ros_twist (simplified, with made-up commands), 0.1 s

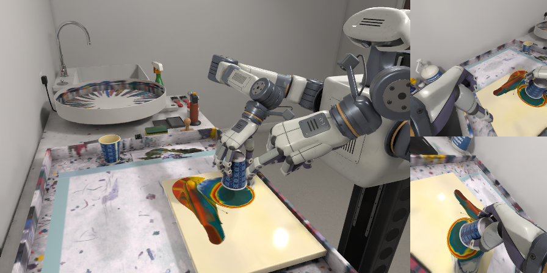R 459 -21 933, 0 1 -100, 96 26 0, 52, tips 16 11 125, 21 76 126, 4 80 125, -12 75 121, -28 90 109. L 498 227 1091, -1 -44 -90, -98 18 -8, 34, tips 15 12 123, 20 -38 68, 6 -37 69, -13 -107 122, -19 -35 59. Base. Camera 785 639 1366, -30 -86 -42, -95 33 1

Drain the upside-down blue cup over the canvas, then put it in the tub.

right_twist: {linear: {x: 0.000, y: 0.000, z: 0.000}, angular: {x: 0.00, y: 0.00, z: 0.00}}
right_gripper: {position: 0.037}
right_thumb: {thumb_x: 0.000, thumb_y: 0.000, thumb_z: 0.000}
right_index: {index_x: 0.000, index_y: 0.000, index_z: 0.000}
right_middle: {middle_x: 0.000, middle_y: 0.000, middle_z: 0.000}
right_ring: {ring_x: 0.000, ring_y: 0.000, ring_z: 0.000}
right_little: {little_x: 0.000, little_y: 0.000, little_z: 0.000}
left_twist: {linear: {x: 0.000, y: 0.000, z: 0.000}, angular: {x: 0.00, y: 0.00, z: 0.00}}
left_gripper: {position: 0.034}
left_thumb: {thumb_x: 0.000, thumb_y: 0.000, thumb_z: 0.000}
left_index: {index_x: 0.000, index_y: 0.000, index_z: 0.000}
left_middle: {middle_x: 0.000, middle_y: 0.000, middle_z: 0.000}
left_ring: {ring_x: 0.000, ring_y: 0.000, ring_z: 0.000}
left_little: {little_x: 0.000, little_y: 0.000, little_z: 0.000}
cmd_vel: {linear: {x: 0.000, y: 0.000}, angular: {z: 0.00}}
